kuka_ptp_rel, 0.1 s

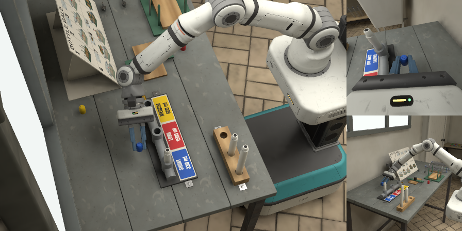R joints 3 54 80 68 63 54, 733 151 74, 15 82 -55, 98 -18 0, 20. Torso joints 499. Base. Camera 937 976 1617, -19 -49 -85, -94 34 1

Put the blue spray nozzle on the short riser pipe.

PTP_REL {A1 -0.38, A2 -3.02, A3 3.94, A4 3.06, A5 -2.87, A6 -0.23}
GRIP(0.0)
